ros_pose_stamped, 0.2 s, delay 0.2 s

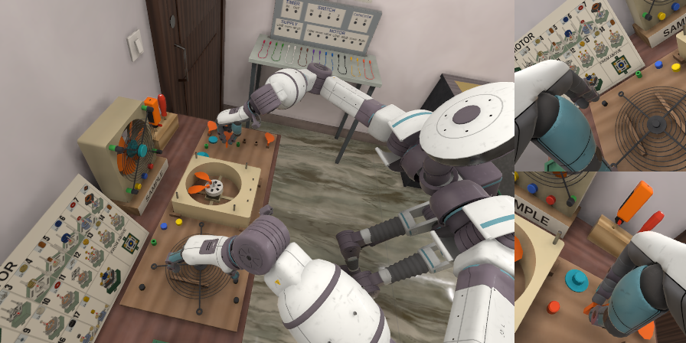R 754 -377 948, 4 -5 -100, 90 -43 6, 0, tips 21 45 153, 25 68 155, 9 55 78. L 863 164 1018, 0 0 -100, -94 34 0, 119, tips 22 14 152, 30 -130 154, 6 -130 154. Base. Camera 860 443 1697, -20 -64 -74, -98 17 11
right_pose: {position: {x: 0.7540, y: -0.3768, z: 0.9482}, orientation: {x: 0.846, y: 0.533, z: 0.005, w: 0.031}}
right_gripper: {position: 0.0000}
right_thumb: {thumb_x: 0.0213, thumb_y: 0.0448, thumb_z: 0.1529}
right_index: {index_x: 0.0251, index_y: 0.0678, index_z: 0.1554}
right_middle: {middle_x: 0.0089, middle_y: 0.0554, middle_z: 0.0784}
left_pose: {position: {x: 0.8626, y: 0.1640, z: 1.0176}, orientation: {x: -0.573, y: 0.820, z: 0.000, w: 0.003}}
left_gripper: {position: 0.1190}
left_thumb: {thumb_x: 0.0215, thumb_y: 0.0136, thumb_z: 0.1519}
left_index: {index_x: 0.0299, index_y: -0.1297, index_z: 0.1536}
left_middle: {middle_x: 0.0058, middle_y: -0.1302, middle_z: 0.1545}
base: {forward: 0.0000, left: 0.0000, turn_left: 0.000}

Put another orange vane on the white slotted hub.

right_pose: {position: {x: 0.7875, y: -0.2859, z: 0.9716}, orientation: {x: 0.848, y: 0.529, z: -0.004, w: 0.036}}
right_gripper: {position: 0.0002}
right_thumb: {thumb_x: 0.0224, thumb_y: 0.0537, thumb_z: 0.1511}
right_index: {index_x: 0.0265, index_y: 0.0579, index_z: 0.1522}
right_middle: {middle_x: 0.0089, middle_y: 0.0554, middle_z: 0.0783}
left_pose: {position: {x: 0.8630, y: 0.1641, z: 1.0175}, orientation: {x: -0.572, y: 0.820, z: 0.000, w: 0.002}}
